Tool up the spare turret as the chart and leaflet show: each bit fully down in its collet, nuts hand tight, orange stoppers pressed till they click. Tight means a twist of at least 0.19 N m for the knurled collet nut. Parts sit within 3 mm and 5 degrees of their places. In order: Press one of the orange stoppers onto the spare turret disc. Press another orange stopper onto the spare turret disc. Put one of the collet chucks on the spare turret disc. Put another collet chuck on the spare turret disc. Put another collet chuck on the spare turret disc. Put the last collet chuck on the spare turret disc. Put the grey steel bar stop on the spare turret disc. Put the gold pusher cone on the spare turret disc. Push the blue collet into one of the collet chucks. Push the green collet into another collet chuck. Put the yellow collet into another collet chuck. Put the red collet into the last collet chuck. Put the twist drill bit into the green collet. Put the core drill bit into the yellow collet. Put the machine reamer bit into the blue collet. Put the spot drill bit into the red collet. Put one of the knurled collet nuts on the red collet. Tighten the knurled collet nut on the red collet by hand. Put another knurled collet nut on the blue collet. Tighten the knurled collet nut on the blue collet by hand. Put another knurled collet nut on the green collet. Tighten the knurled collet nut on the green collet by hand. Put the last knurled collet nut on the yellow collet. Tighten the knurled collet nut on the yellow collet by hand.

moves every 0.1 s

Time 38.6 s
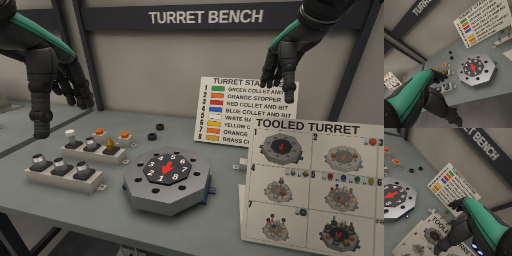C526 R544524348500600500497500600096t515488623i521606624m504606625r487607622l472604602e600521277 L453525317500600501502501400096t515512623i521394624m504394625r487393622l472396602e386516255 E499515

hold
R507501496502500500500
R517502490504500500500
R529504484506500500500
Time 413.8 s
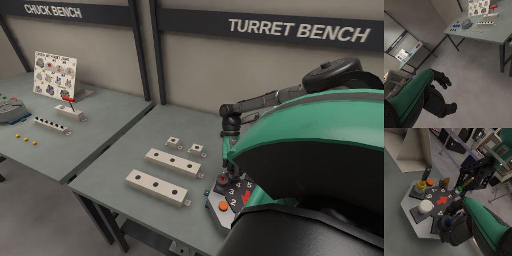C538 R540639365502600501501501400036t514519624i524570626m507571625r490540566l479539560e571541335 L348556221500600500578500438044t515483625i524424625m506424625r490459566l478461559e410532137 E449538

R500499500501519500500t504535490i498487496m499484495r500500497l501500497
R500499500500518501500i498486496l501500497
R500499499500518501500t505536488i498485495m500483494r500500497l501500497
R499499499500519500500i498484495m500483493r500500497
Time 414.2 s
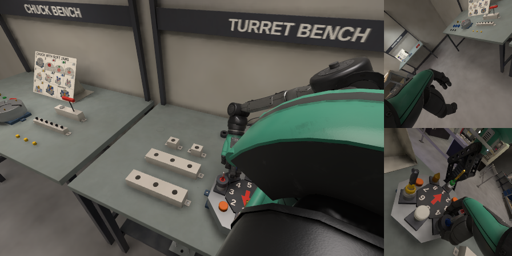C538 R540639365502600501474501403033t514521624i524569625m506570625r490540563l479539556e574540333 L348556221500600500578500438044t515483625i524424625m506424625r490459566l478461559e410532136 E449538

R499500499500519500500t505536487m500482493r500500497l500500498
R500500499500518500500t505537486r500500497l500500498
R500499499501518500500
R500499499501519500500i497484495r500501497l500501498
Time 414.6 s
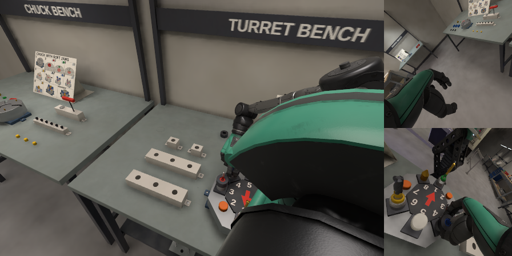C538 R540639365502600501449502414033t514522624i525569625m506570625r490540559l479539554e577539331 L348556221500600500578500438044t515483625i524424625m506424625r490459566l478461559e410532136 E449538

R500500499500519500500
R500500499500519500500e511501491 Le500499500
R500499499500518500500r500501498l500501498
R499499500501518501500
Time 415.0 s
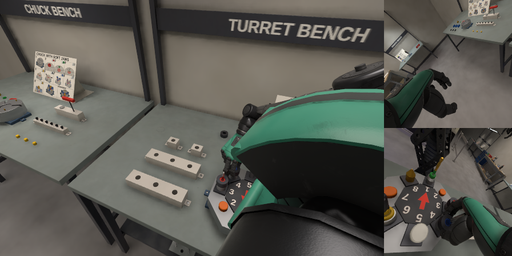C538 R540639365502600500428501430033t514522624i524569625m506570625r490541557l478541552e582539327 L348556221500600500578500438044t515483625i524424625m506424625r490459566l478461559e410532136 E449538

R500500500501519500500
R499499500501519500500r499502499l500501500
R499499500500519500500
R499500500500519500500
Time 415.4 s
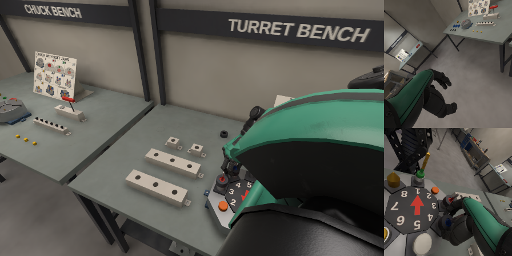C538 R540639365502600499412502452033t511522624i525568625m507571625r490543556l478542551e586538323 L348556221500600500578500438044t515483625i524424625m506424625r490459566l478461559e410532137 E449538

R499500501500519500500t509536487
R499499501501519500500
R499499501501518500500t512536487
R499500501501514500500
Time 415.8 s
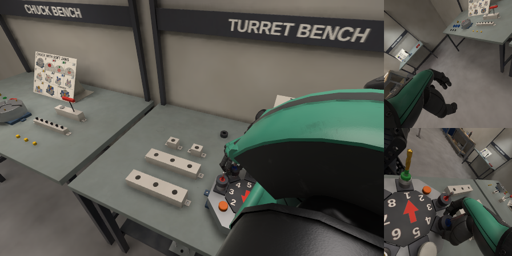C538 R540639365502600499403502476033t512522624i525568625m507571625r490543556l478542551e590537319 L348556221500600500578500438044t515483625i524424625m506424625r490459566l478461559e410532137 E449538

R500500501500510500500
R500499501500508500500
R499499501501507500500t512537487i496484495
R500500500500499500500
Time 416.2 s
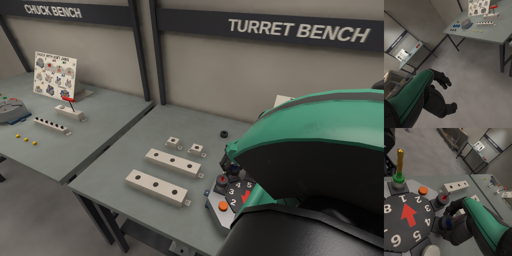C538 R540639365502600499401502484033t510522624i525568625m507571625r490543556l478542551e592537317 L348556221500600500578500438044t515483625i524424625m506424625r490459566l478461559e410532137 E449538

Rt515537487
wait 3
Rt512531490i497486496m499485494
Rt505512498i499495499m499494498
Rt500499500i500501500m500501500
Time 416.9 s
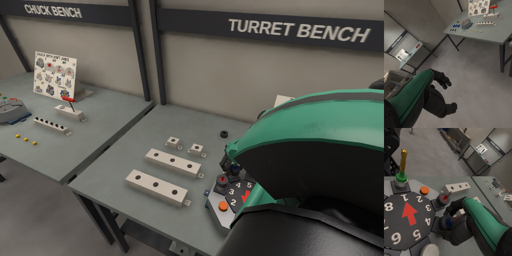C538 R540639365502600498402502480034t510521624i525569625m507571625r490543556l478542551e591537317 L348556221500600500578500438044t515483625i524424625m506424625r490459566l478461559e410532137 E449538

Rt500499500i500501500
R500500501t501499500i500502500m500502500
Rt501499500i500502500m500502500
R500500500t501495500i500505500m500505500r500500501l500500501
Rt503490500i499511500m500509500r500499504l501498503
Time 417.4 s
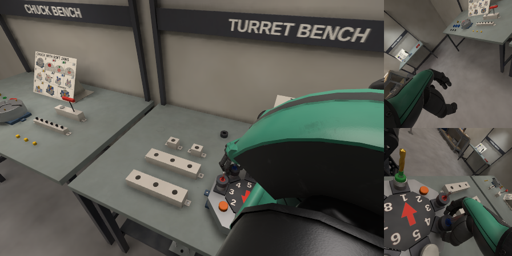C538 R540639365502600498402502481039t511519624i525572625m507574625r490543556l478542551e591537317 L348556221500600500578500438044t515483625i524424625m506424625r490459566l478461559e410532136 E449538

Rt503492500l501497504
Rt503496500i499506500m500504500r500498506l500499504
Rt502500500r500500504l500500502
Rr500500503l500500502
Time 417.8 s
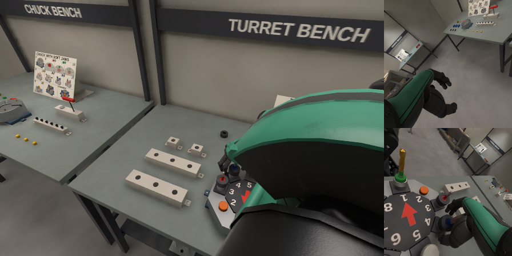C538 R540639365502600498402502481056t514511624i524582625m507582626r490541562l478540556e591537317 L348556221500600500578500438044t515483625i524424625m506424625r490459566l478461559e410532137 E449538

R500498500r500500502
R500488500r500500502l500500502
R500476500r500500502l501500502
R500467500r500500502
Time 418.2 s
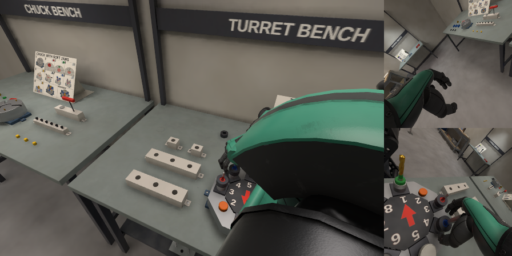C538 R540636365502600499402502481056t515511624i524582625m507582626r490541564l478540558e593535315 L348556221500600500578500438044t515483625i524424625m506424625r490459566l478461559e410532136 E449538

R500464500
R500462501500501500500r500499501l500499501
R500462503500502500500
R500463511499506500500
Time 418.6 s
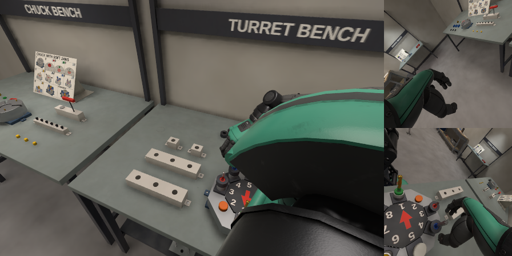C538 R540618366502600499402502483056t515511624i524582625m507582626r490540566l478539559e597531309 L348556221500600500578500438044t515483625i524424625m506424625r490459566l478461559e410532137 E449538

R501466519499510500500
R501470524500515500500
R501473525501518500500
R502474528501519500500
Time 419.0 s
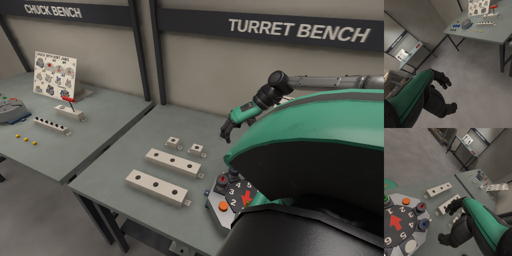C538 R540605374502600499400502502056t515511624i524582625m507582626r490540566l478539559e597529307 L348556221500600500578500438044t515483625i524424625m506424625r490459566l478461559e410532136 E449538

R503474531500520500500
R502480533500520500500
R501488534501520500500
R501496535501520500500
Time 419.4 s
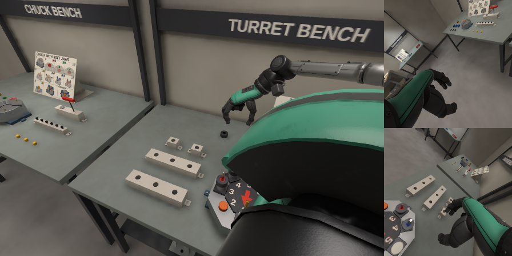C538 R541597388501600498405502531056t515511624i524582625m507582626r490540566l478539559e596528310 L348556221500600500578500438044t515483625i524424625m506424625r490459566l478461559e410532137 E449538

R502501536501520500500
R503507536501519500500
R503511536501519500500
R502514534502518499500
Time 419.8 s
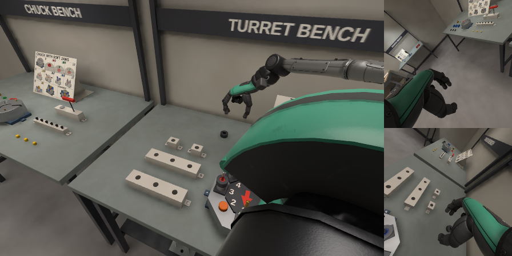C538 R542598401500600498415501553056t515511624i524582625m507582626r490540566l478539559e591529317 L348556221500600500578500438044t515483625i524424625m506424625r490459566l478461559e410532137 E449538

R501514530502517499500
R501513524501513499500
R501510517501509500500
R501506509501505500500
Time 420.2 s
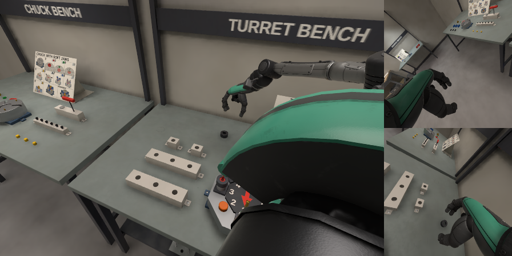C538 R542604413500600498429502570056t515511624i524582625m507582626r490540566l478539559e586531323 L348556221500600500578500438044t515483625i524424625m506424625r490459566l478461559e410532136 E449538

hold
hold
hold
R500500500
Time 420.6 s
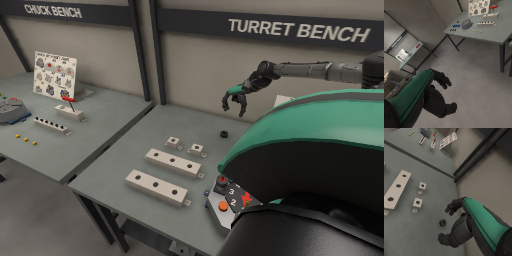C538 R543605414500600499431501572056t515511624i524582625m507582626r490540566l478539559e586531323 L348556221500600500578500438044t515483625i524424625m506424625r490459566l478461559e410532137 E449538

R500503500 L500503500
R500509500e499507500 L500508500e499510500
R500515500e499514500 L500515500e499519501
R500522500e499522500 L500522500e498527501
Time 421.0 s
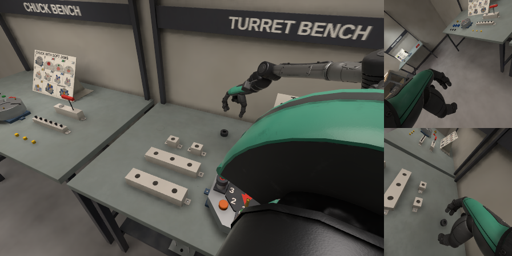C538 R543606414500600499431501572056t515511624i524582625m507582626r490540566l478539559e586531323 L348556221500600500578500438044t515483625i524424625m506424625r490459566l478461559e410534136 E449538

R500524500e499523500 L499524500e498528501
R500529500e498524502 L499530500e499528500
R500530500e498524502 L499530500499500500500e499527500
R500526500e498523501 L500525500e499525501
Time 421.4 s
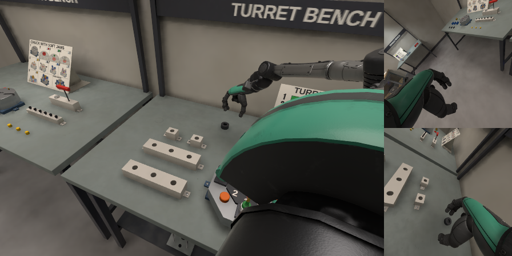C539 R544606413500600499431501572056t515511624i524582625m507582626r490540566l478539559e586529323 L349557220500600499578500438044t515483625i524424625m506424625r490459566l478461559e411533135 E449538

R500523500e499522501 L500523500e499524500
R500521500e499521500 L500521500e499523500
R500521500500500499500e498520500 L500521500e499523500
R500522500e498520501 L500521500e499523500
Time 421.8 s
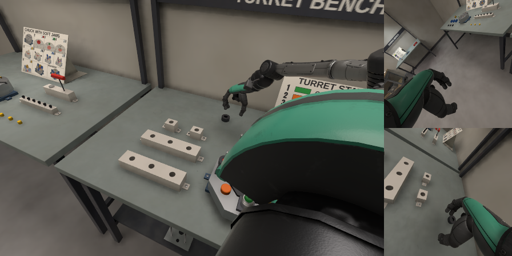C539 R546606412501600499431501572056t515511624i524582625m507582626r490540566l478539559e587529322 L351557219500600499578499437044t515483625i524424625m506424625r490459566l478461559e413534134 E449538

R500522500e498520501 L500522500e499523500
R500520500e499520500 L500521500e499522500
R500519500e499520500 L500520500e499521500
R500519500e499519500 L500519500e500520500
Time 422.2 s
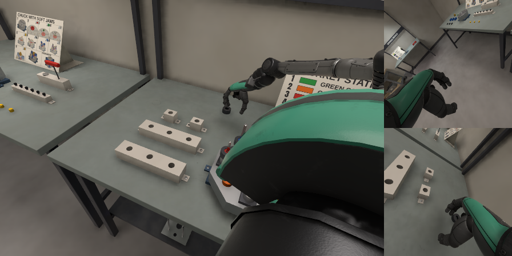C540 R549605410501600499431502572056t515511624i524582625m507582626r490540566l478539559e589526319 L353556217500600499578499437044t515483625i524424625m506424625r490459566l478461559e415532132 E449538

R500517500e499517500 L501516500e500519500
R500512499500500501500e499515498 L501510500e499518501
Re500510497 Le499511501
L501501499500500500500e500503500
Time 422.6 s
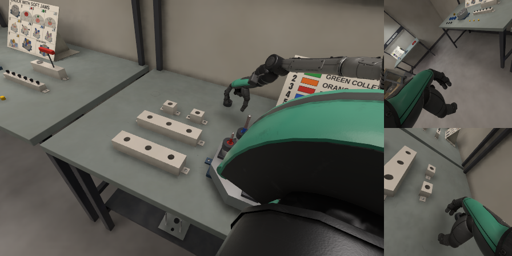C541 R551603407501600499431501572056t515511624i524582625m507582626r490540566l478539559e592525317 L356553216500600499578499437044t515483625i524424625m506424625r490459566l478461559e416532131 E449538

Le501498499
hold
hold
R501502512500507500500 L499501501
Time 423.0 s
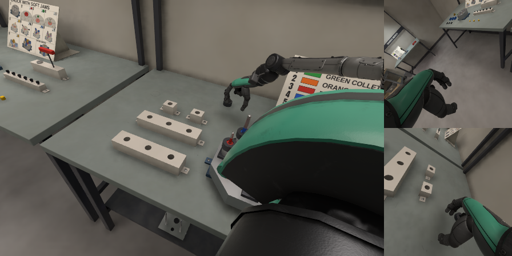C541 R551602408500600499431501572056t515511624i524582625m507582626r490540566l478539559e591525317 L356553216500600499578500437044t515483625i524424625m506424625r490459566l478461559e416532131 E449538

R501503524500513500500
R501504531500517500500
R501504531500519500500
R502504530501519500500
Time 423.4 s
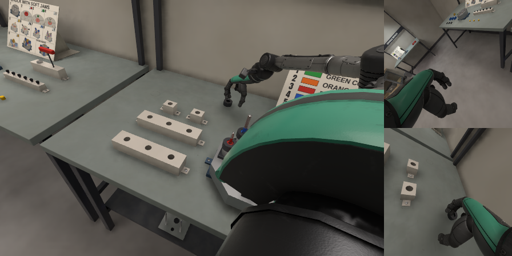C541 R551604419500600498449501586056t515511624i524582625m507582626r490540566l478539559e586528323 L356553216500600499578500437044t515483625i524424625m506424625r490459566l478461559e416532131 E449538

R502504528501519499500
R502504526501520499500
R501504525501519499500
R501506527501517499500
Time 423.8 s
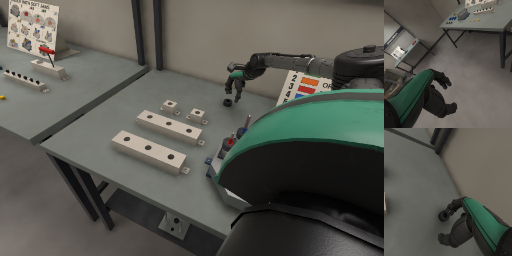C541 R552605430500600499474501596056t515511624i524582625m507582626r490540566l478539559e580533329 L356553216500600499578500437044t515483625i524424625m506424625r490459566l478461559e416532131 E449538

R501508529501514500500
R501512526501510500500
R501513520501506499500
R501509511501503499500
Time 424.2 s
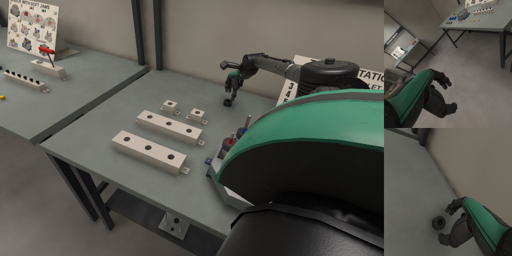C541 R553610440500600499489501599056t515511624i524582625m507582626r490540566l478539559e569542335 L356553216500600499578500437044t515483625i524424625m506424625r490459566l478461559e416532131 E449538

R501503504
hold
R500500500
hold
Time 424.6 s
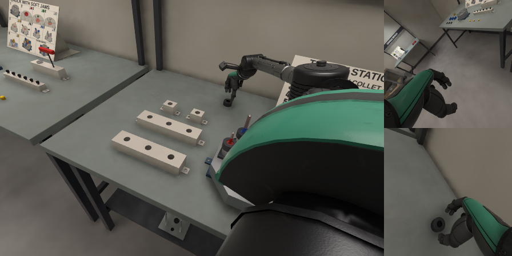C541 R553611441500600500490500599056t515511624i524582625m507582626r490540566l478539559e568543336 L356553216500600499578500437044t515483625i524424625m506424625r490459566l478461559e416532131 E449538

hold
hold
hold
R499508500
R499516500
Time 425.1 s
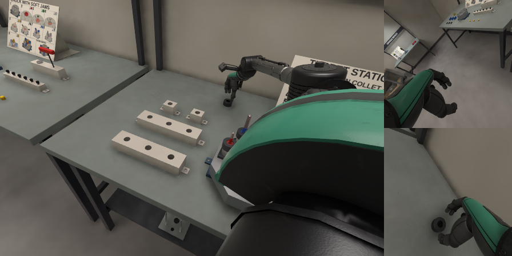C541 R552613441500600500490500599056t515511624i524582625m507582626r490540566l478539559e567544336 L356553216500600499578500437044t515483625i524424625m506424625r490459566l478461559e416532131 E449538

R499519500
R500516501
R499515500
R500512500
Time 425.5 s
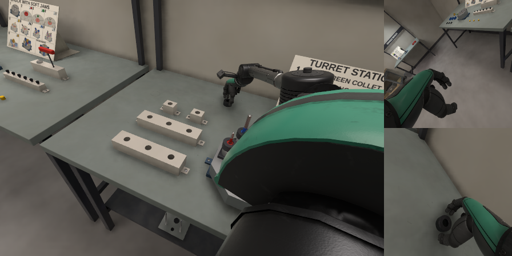C541 R552620441500600499490501599056t515511624i524582625m507582626r490540566l478539559e564547337 L356553216500600499578500437044t515483625i524424625m506424625r490459566l478461559e416532131 E449538

R500507500
hold
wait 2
Rt500505500i500495500m499495500
hold
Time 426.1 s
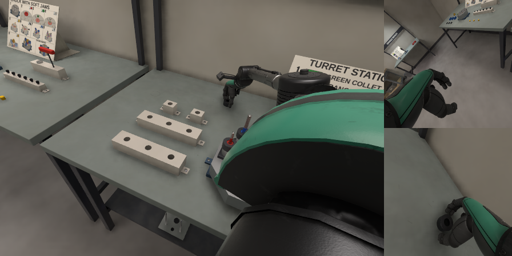C541 R552621442500600500490500599056t515511624i524582625m507582626r490540566l478539559e563549337 L356553216500600499578500437044t515483625i524424625m506424625r490459566l478461559e416532131 E449538

Rt500505500i500495500m500495500
Rt500504500i500495500m500495500
Rt500504500i500495500m500495500
Rt500504500i500495500m500495500
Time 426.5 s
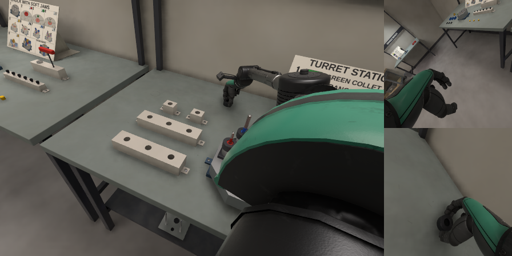C541 R552621442500600500490500599043t515517624i524575625m506575626r490540566l478539559e563548337 L356553216500600499578500437044t515483625i524424625m506424625r490459566l478461559e416532131 E449538

Rt500504500i500495500m500494500
Rt500504500i500495500m500499500
Rt500499500i500498500
Rt501507499i499498499m500496498r500500499
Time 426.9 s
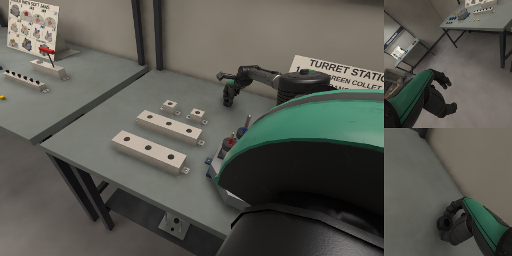C541 R552621442500600500490500599038t515519625i524570626m506572626r490540566l478539559e563548337 L356553216500600499578500437044t515483625i524424625m506424625r490459566l478461559e416532131 E449538

Rt501514497i499495498m500492497r500500497l501501498
Rl501501497
R498494498i500494499m500493498r500500497
R496483494501499500500r500500497l501501498
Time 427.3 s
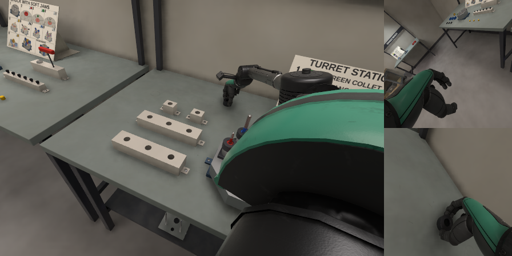C541 R552620441500600500490500599035t515521624i524570625m506571625r490540563l479540557e564548337 L356553216500600499578500437044t515483625i524424625m506424625r490459566l478461559e416532131 E449538

R492472485t500513497m500492498r500500497l501501498
R485467472500498500500t501515497i499493499r500500497l500500498
R481470466500495501500t501516497i499492499m499491498r500500497l500500498
R482476469501488502500t501518496i499491498m499490497l500500498
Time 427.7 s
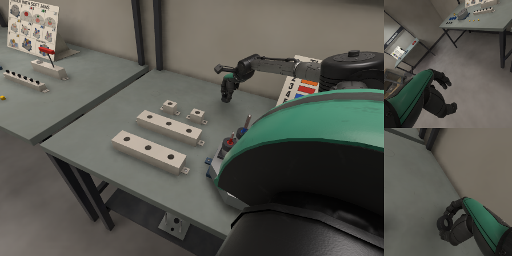C541 R545608430500600501484499599035t515521624i524570625m506571625r490540559l479540554e577536331 L356553216500600499578500437044t515483625i524424625m506424625r490459566l478461559e416532131 E449538

R484481474501483503500r500501497l500501498
R486483476501481503500l500501498
R484481473501481503500l500501498
R481477467501481504500e518485481
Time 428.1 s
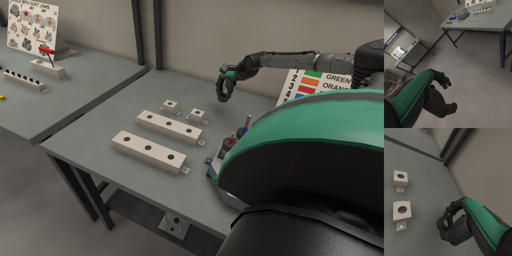C541 R539600419496600503459495591034t515521624i524569625m506570625r490541557l478541552e585527324 L356553216500600499578500437044t515483625i524424625m506424625r490459566l478461559e416532131 E449538

R478473462501482504500r500501499
R477471460502482503500 L500500499
R476471459501482503500
R475472459501482503500r500502499
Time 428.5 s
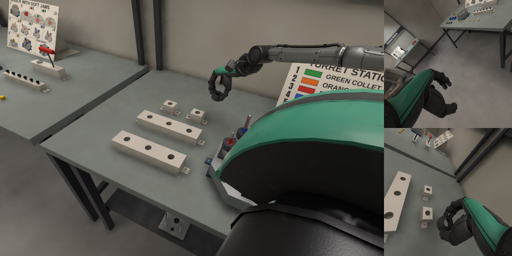C541 R531590404492600505440491580034t515521624i524569625m506570625r490542556l478541551e592520315 L356553216500600499578500437044t515483625i524424625m506424625r490459566l478461559e416532131 E449538

R475472459501482503500
R475472459501483503500
R476471459501483503500
R475471459501482503500
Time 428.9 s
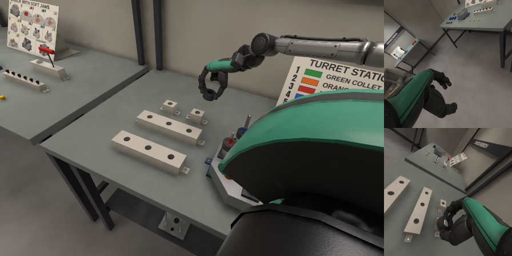C541 R519577385487599505421487560034t515521624i524569625m506570625r490543556l478541551e597518307 L356553216500600499578500437044t515483625i524424625m506424625r490459566l478461559e416532131 E449538

R475471459501482503500
R475471460501482503500
R476471460501483503500
R475471460502483503500
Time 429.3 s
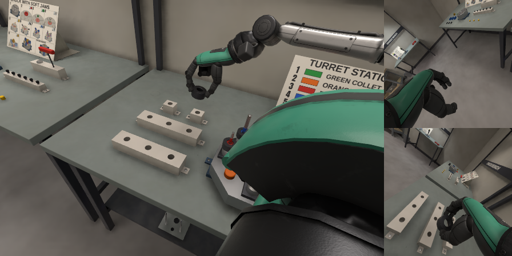C541 R509566368482598503409483539034t515521624i524569625m506570625r490543556l478541551e600519301 L356553216500600499578500437044t515483625i524424625m506424625r490459566l478461559e416532131 E449538

R475471459502482503500
R475470459501482503500
R475470459501482503500
R475471459501482503500
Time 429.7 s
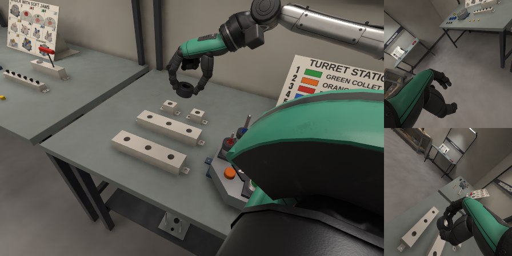C541 R500556353479598501404479518034t515521624i524569625m506570625r490543556l478541551e601522301 L356553216500600499578500437044t515483625i524424625m506424625r490459566l478461559e416532131 E449538

R475472460501483503500
R476473462501484503500
R480476468501486503500
R486483477500490502500
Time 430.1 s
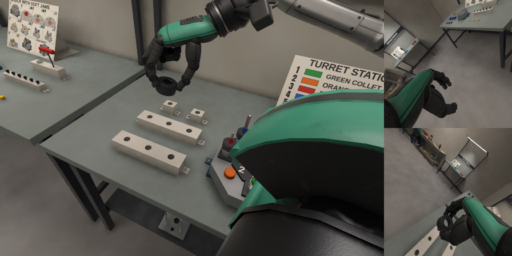C541 R490544336475597498403475493034t515521624i524569625m506570625r490543556l478541551e599524306 L356553216500600499578500437044t515483625i524424625m506424625r490459566l478461559e416532131 E449538

R492490487500494502500
R496496495500497501500
R499498499
hold
hold
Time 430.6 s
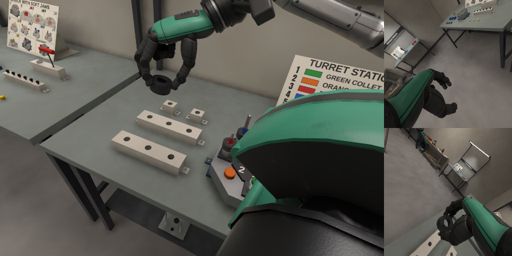C541 R488543333475597497404474490034t515521624i524569625m506570625r490543556l478541551e598525308 L356553216500600499578500437044t515483625i524424625m506424625r490459566l478461559e416532131 E449538

B497499499
B490498495
B478496489
B466494483
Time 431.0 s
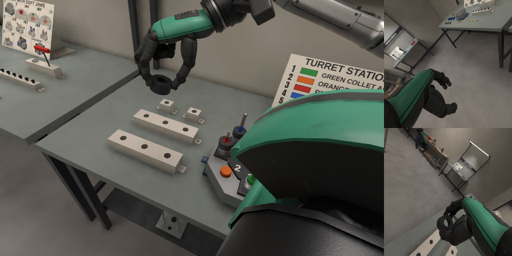C541 R488543333475597497404475490034t515521624i524569625m506570625r490543556l478541551e599525308 L356554215500600499578499437044t515483625i524424625m506424625r490459566l478461559e418531130 E449538

B456491478
B447490474
B440489470
B435489468
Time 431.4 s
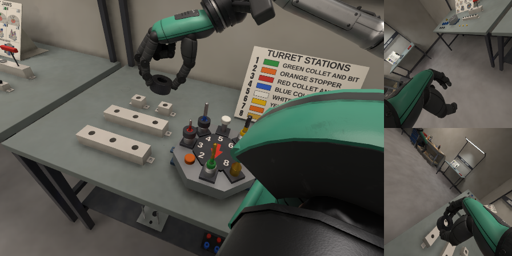C541 R488543333475597497404474490034t515521624i524569625m506570625r490543556l478541551e602525305 L356553216500600499578500437044t515483625i524424625m506424625r490459566l478461559e418532130 E449538

B433488466
B433488466
B436488468
B440489470
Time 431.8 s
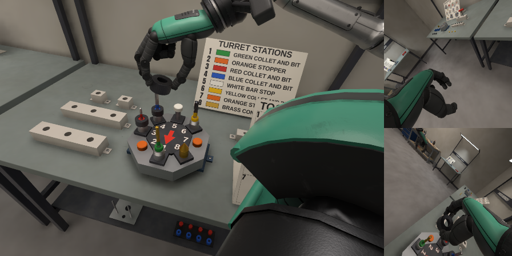C541 R488543333474597497404474490034t515521624i524569625m506570625r490543556l478541551e597525308 L356553216499600499578500437044t515483625i524424625m506424625r490459566l478461559e416532131 E449538

B446490473
B455492477
B465493483
B477495488
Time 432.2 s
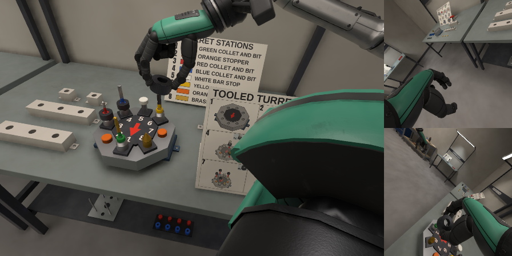C541 R488543333474597498404474490034t515521624i524569625m506570625r490543556l478541551e597525309 L355553216499600499578500437044t515483625i524424625m506424625r490459566l478461559e415532131 E449538

B489498494
hold
hold
hold
